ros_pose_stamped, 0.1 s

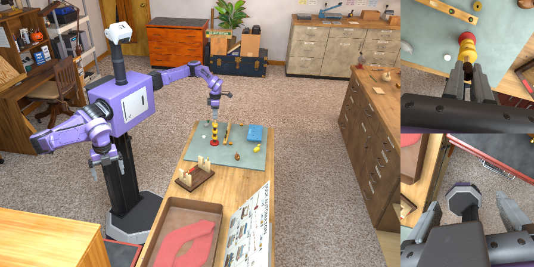R 418 -482 333, 0 0 -100, -57 -82 0, 94. L 467 305 217, 0 0 -100, 48 -88 0, 16. Base. Camera 1206 -1054 1130, -44 70 -56, 85 52 -1
right_pose: {position: {x: 0.4182, y: -0.4817, z: 0.3330}, orientation: {x: -0.955, y: 0.298, z: 0.000, w: 0.001}}
right_gripper: {position: 0.0940}
left_pose: {position: {x: 0.4669, y: 0.3049, z: 0.2171}, orientation: {x: -0.969, y: -0.248, z: -0.001, w: 0.002}}
left_gripper: {position: 0.0165}
base: {forward: 0.0000, left: 0.0000, turn_left: 0.000}

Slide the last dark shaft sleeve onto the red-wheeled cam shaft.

right_pose: {position: {x: 0.4181, y: -0.4817, z: 0.3330}, orientation: {x: -0.955, y: 0.298, z: 0.000, w: 0.001}}
left_pose: {position: {x: 0.4674, y: 0.3058, z: 0.2060}, orientation: {x: -0.969, y: -0.249, z: -0.001, w: 0.002}}
left_gripper: {position: 0.0004}
